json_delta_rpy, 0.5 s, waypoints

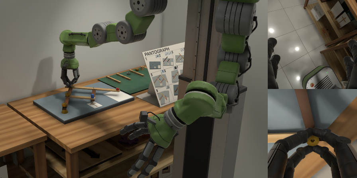R 94 -759 70, 0 0 -100, 62 -79 0, 0, tips 19 -4 146, 18 6 146, -18 5 146, -18 -5 146. L 523 192 252, 41 -55 -73, -52 -80 31, 126, tips 18 74 147, 18 -74 147, -18 -74 147, -18 74 147. Base. Camera 1137 838 809, -64 -67 -38, -73 68 2

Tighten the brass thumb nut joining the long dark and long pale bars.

{"right": {"position": {"x": -0.5, "y": 0.5, "z": 0.8}, "rotation": {"roll": 0.1, "pitch": 0.3, "yaw": -62.9}, "thumb": {"thumb_x": -0.2, "thumb_y": 24.7, "thumb_z": -15.8}, "index": {"index_x": 0.0, "index_y": -34.9, "index_z": -23.9}, "middle": {"middle_x": 0.0, "middle_y": -34.9, "middle_z": -24.8}, "ring": {"ring_x": 0.0, "ring_y": 33.7, "ring_z": -22.9}}, "left": {"position": {"x": -0.3, "y": -0.3, "z": 0.8}, "rotation": {"roll": -0.1, "pitch": -0.1, "yaw": 0.0}}, "base": {"forward": -0.3, "left": 0.0, "turn_left": 0.0}}
